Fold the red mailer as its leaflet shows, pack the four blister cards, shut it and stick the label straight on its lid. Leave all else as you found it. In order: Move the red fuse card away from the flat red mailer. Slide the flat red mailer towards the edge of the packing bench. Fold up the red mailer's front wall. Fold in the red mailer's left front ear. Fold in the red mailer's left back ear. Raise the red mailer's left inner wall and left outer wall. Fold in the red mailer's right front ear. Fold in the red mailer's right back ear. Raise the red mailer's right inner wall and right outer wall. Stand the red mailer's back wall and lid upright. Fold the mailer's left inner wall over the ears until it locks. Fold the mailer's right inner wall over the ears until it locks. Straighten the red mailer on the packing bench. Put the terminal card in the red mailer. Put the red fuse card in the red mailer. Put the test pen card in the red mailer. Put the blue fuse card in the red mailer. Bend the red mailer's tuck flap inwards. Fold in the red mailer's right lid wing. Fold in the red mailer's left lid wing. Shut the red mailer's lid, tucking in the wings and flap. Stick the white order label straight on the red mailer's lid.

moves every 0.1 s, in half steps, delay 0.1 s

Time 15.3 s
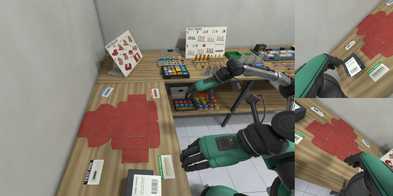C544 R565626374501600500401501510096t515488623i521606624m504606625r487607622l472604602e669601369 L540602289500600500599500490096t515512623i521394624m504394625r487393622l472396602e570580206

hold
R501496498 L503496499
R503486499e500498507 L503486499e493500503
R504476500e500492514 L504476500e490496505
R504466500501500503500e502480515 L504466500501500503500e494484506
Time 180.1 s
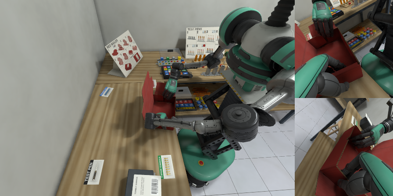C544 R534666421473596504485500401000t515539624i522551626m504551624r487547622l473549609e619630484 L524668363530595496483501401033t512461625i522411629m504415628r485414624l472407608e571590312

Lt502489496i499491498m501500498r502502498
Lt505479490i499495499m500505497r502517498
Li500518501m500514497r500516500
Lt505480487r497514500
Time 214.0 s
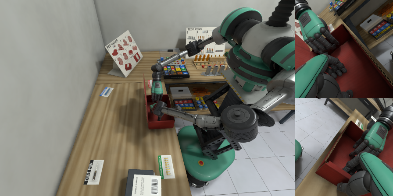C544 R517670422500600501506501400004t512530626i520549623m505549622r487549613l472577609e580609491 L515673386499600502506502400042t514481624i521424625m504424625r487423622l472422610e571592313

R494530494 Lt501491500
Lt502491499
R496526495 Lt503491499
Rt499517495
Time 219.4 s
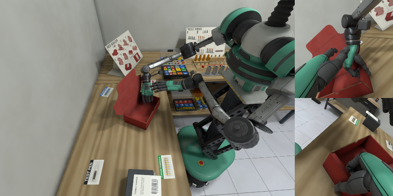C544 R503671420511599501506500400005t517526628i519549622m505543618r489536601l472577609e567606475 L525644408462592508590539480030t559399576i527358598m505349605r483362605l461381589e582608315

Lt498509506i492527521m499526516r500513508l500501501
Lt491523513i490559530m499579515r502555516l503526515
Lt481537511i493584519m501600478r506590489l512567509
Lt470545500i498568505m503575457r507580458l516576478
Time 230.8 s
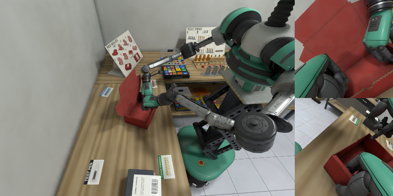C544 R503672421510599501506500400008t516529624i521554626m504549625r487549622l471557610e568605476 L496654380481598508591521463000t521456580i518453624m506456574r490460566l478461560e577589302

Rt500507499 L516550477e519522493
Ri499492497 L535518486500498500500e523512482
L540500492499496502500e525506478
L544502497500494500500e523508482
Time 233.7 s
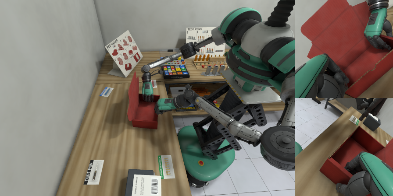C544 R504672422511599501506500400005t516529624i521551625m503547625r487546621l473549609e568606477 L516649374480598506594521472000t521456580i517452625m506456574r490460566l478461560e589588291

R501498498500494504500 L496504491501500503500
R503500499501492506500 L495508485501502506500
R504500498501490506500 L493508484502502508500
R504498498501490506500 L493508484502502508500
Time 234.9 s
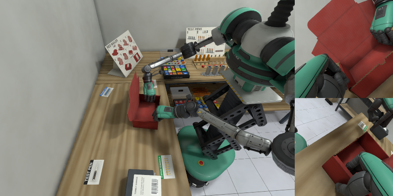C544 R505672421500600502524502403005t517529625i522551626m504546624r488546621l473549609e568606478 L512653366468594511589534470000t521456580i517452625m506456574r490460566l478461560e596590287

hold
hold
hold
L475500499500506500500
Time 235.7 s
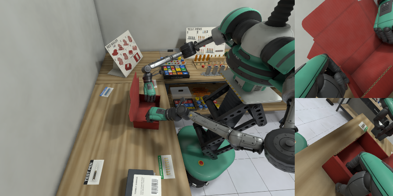C544 R505672421500600502524502403005t517529625i522551626m504546625r488546621l473549609e568605478 L500656366469594514586534462000t521456580i517452625m506456574r490460566l478461560e590590291

L493520500
L501522498
L503528499i500499500
hold
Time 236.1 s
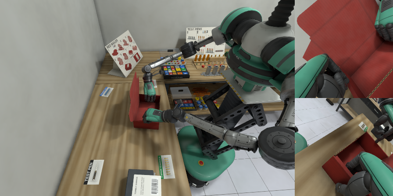C544 R505671421500600502524502403006t517529625i522551626m504546625r488546621l473549609e568605478 L499657366468594514585535462000t521456580i517453624m506456574r490460566l478461560e589591292

Rt497510497 L501528498
Li500498501
Li500498501
hold
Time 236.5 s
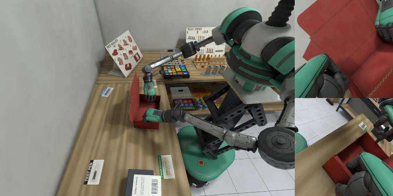C544 R505671421500600502524502403006t516528624i522551626m504546624r488546621l473549609e568605478 L499657366467593515585536462000t521456580i517453624m506456574r490460566l478461560e589592292

L502522497e496500502
L502514497i500498500e496496500
L499508497e498496499
L502502497e501498498
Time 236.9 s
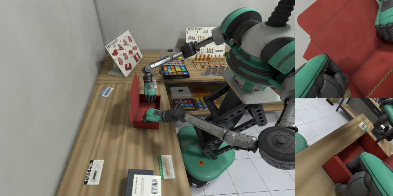C544 R505672421500600502524502403006t516529624i522551626m504546624r488546621l473549609e568606478 L499657366468594514586535462000t521456580i518453624m506456574r490460566l478461560e589591292

L515502498500494500500e509504496
L527502498500486500500i499498501
L532502498500484500500
L533502500500484500500i499498501
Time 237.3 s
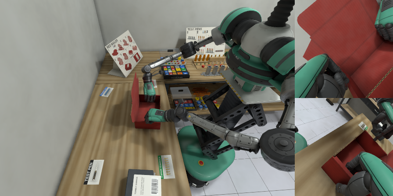C544 R505671421500600502524502403006t516529624i522551626m504547625r488546621l473549609e568605478 L503657365467594512588535469000t521456580i517450625m506456574r490460566l478461560e592592291

L531502500498486499500
L523502500498488499500i500502499
L518502502500492500500i500502499
L513500501500494500500
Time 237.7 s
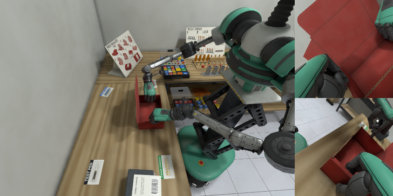C544 R505671421500600502524502403006t515529624i521551625m504547625r488546621l473549609e568605478 L508657365466594509591535476000t521456580i517452624m506456574r490460566l478461560e595594290

L507488500i499499500
L503476499
L500470500i499498501
L500472500i500498501
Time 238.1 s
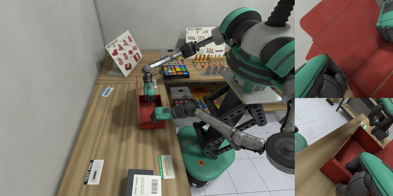C544 R505671421500600502524502403006t515529624i521550625m504547625r488546621l473549609e568605478 L509653365467594508591534478000t521456580i517453624m506456574r490460566l478461560e595593289

L502482501
hold
L500498500
hold
Rt500508498i499498499 L501500498501502498500
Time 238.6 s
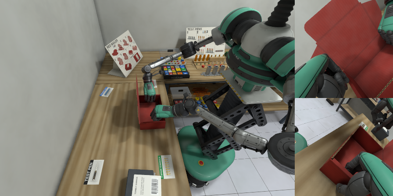C544 R505671421500600502524502403006t515529624i521550625m504547625r488546621l473549609e568605478 L509651365467594508591534478000t521456580i517452625m506456574r490460566l478461560e595592289

Rt500503500i500499500m500499500 L503500492497512493500
Rt500499500i500501500m500501500r500501500 L502498485493524489500
Rt500499500i500501500m500502500r500502500l500502500 L503496480490530486500
Rt500498500i500502500m500502500r500503500l500503500 L504496482490532486500
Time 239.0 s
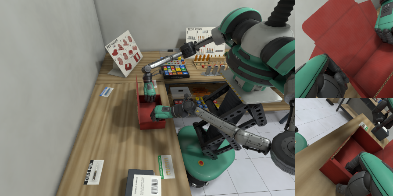C544 R505671421500600502524502403008t515527625i521551625m504548625r488546621l473549609e568605478 L510651363473596508590528466000t521456580i517452625m506456574r490460566l478461560e594586286

Rt500498500i500503500m500503500r500503500l500504500 L504496482492532486500
Rt500495500i500507500m500507500r500507500l500506500 L504496482492530486500
Rt500492499i500516500m500517500r500513500l499516500 L504496482491530485500e479446499
Rt500488499i500520500m500520500r500524501l500522500 L504496482491530485500
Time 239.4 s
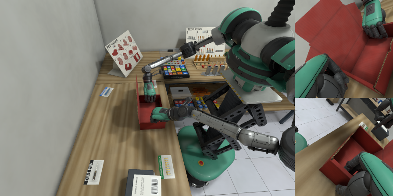C544 R505671421500600502524502403017t515523625i521556625m504554625r488552621l473555609e568605478 L511651359485599507581516444000t521456580i517452625m506456574r490460566l478461560e591576285

Rt500485500i500521500m500521500r500525501l500519501 L504496479491530485500
R500500500t500490500m500516500l500514500 L507498474491528485500
Rt500496500r500509500l500510499 L509498463494512487500
R500492500t500501500r500504500 L513500452496494491500
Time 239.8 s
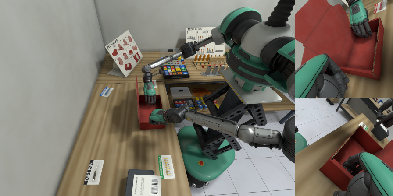C544 R505672421500600502524502403055t515509624i521579625m504578625r487578622l472578610e568605478 L513650354496600502569504428000t521456580i517452625m506456574r490460566l478461560e590569285

R503458499t500503500 L513502445497478493500e529486480
R503424499t500504500 L513502449499468497500
R504420500 L510502457500470500500
R503434502 L509502463500474500500
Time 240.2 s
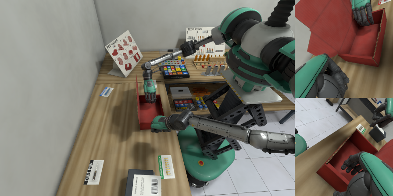C544 R505661421499600502524502403053t515512624i521580625m504580625r487581622l472583609e568603483 L515651342500600501581500441000t521456580i517452625m506456574r490460566l478461560e596568281

R502450501 L506502471500480500500
R501464498 L505502480500486500500
R500480500 L504502490
L499500497498498499500
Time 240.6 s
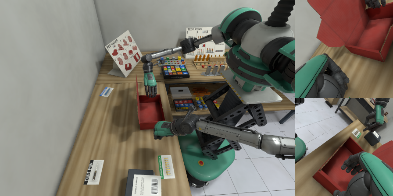C544 R505651421499600502524502403052t515513624i521580625m504580625r487581622l472583609e568601484 L517651337500600501588501452000t521456580i517452625m506456574r490460566l478461560e600568279

hold
hold
hold
Lt499500508i499492502m500500504r500500501
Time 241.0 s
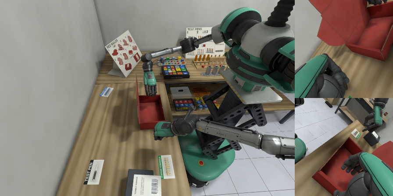C544 R505651421500600502524502403052t515513624i521580625m504580625r487581622l472583609e568600484 L516651337500600500588500453000t521456580i517452625m506456574r490460566l478461560e599568280

Lt498509529i499473504m499499520r500502513l501502505
Lt495533543i501458503m498478542r499493537l501500526
Lt495551534i503451498m498445545r497456553l497475546
Lt496546515i504466496m499447529r498438542l493440538
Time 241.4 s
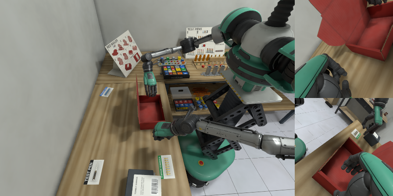C544 R505651421500600502524502403052t515513624i521580625m504580625r487581622l472583609e568600484 L516651337500600500588500453044t517484623i518413629m504436617r489452605l478461588e599568280

Lt498528500i503481496m500461509r499448518l492440518
Lt499511498m500482500r500470500l497459497
Lr500487497l500484494
Ll502493496
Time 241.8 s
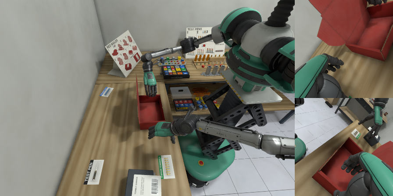C544 R505651421500600502524502403052t515513624i521580625m504580625r487581622l472583609e568600484 L516651337500600500588500453096t515511623i521396625m504395626r488396622l471399604e599568280

Ll501497498
Lr500499500
hold
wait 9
R501500510500516500500 L503502492500494500500t500490502i500505501m500505500r500506500l500505503
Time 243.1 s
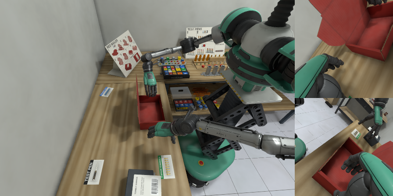C544 R505651421500600502524502403052t515513624i521580625m504580625r487581622l472583609e568600484 L517651337500600500588500453096t515512623i521396625m504394625r488393621l472398604e599568280

R503502521500532500500 L504504486500490500500t500485502i500511501m500511500r500512500l500510505
R503504525497538501500 L506506483500488500500t500485501i500510500m500512500r500512500l500511505
R503502525497538501500e532502543 L506504483500488500500t500490500i500506499m500512500r500512500l500511503
R503502525500538500500 L505504484500488500500t500492499i500507499m500512500r500512500l500505501
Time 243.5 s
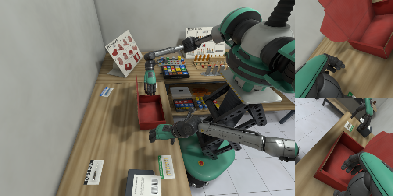C544 R506651426500600501498501400052t515513624i521580625m504580625r487581622l472583609e574602493 L518652333500600500592500460073t515496625i521408626m504407625r488407622l472411609e602569279

R503504525500538500500 L503506483500488500500t500491500i500511500m500512500r500512500l500504500
R501504524497538501500 L504508482500488500500t500495500i500510500m500505500r500505500l500503500
R501504524497538501500 L506506483500488500500t500496500i500504500m500505500r500504500l500503500
R502502527500538500500 L505504484500488500500t500497500m500502500
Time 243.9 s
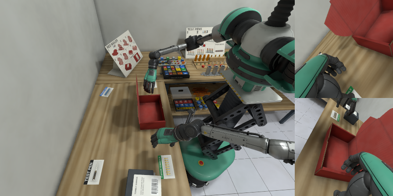C544 R506652431500600500469500405052t515513624i521580625m504580625r487581622l472583609e581602501 L518654329500600500595500469055t515488625i521418626m504417625r488417622l473416609e604569278

R504504531500538500500 L503504483499488502500t501485498i500507499m500506499
R504504535498538499500 L503506483499488502500t500499500i500501500m500501500r500501500
R502504542498536499500 L503504483500488500500t500503500i501500500
R503504549500536500500 L503504483500488500500
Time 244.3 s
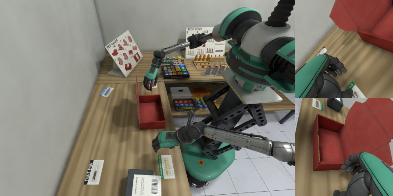C544 R507653439500600500443500418052t515513624i521580625m504580625r487581622l472583609e587601507 L519655326500600500598500478048t515483624i521420625m504420625r488419622l473417609e606570277

R506504555500538500500 L506504483500488500500
R504504559500538500500 L506502483500488500500
R504506559500538500500 L504500482500488500500
R503506556500538500500 L503500483500488500500
